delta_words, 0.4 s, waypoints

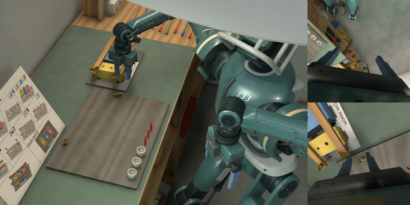R -84 1238 1567, 0 100 0, 88 0 -47, 43. L 217 991 855, 0 100 0, 42 0 -91, 110. Base. Camera 1336, 2 66 75, 100 -4 0

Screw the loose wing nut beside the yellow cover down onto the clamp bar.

R left 28 away 5 tipaway 0 open 1 L right 0 B500500500
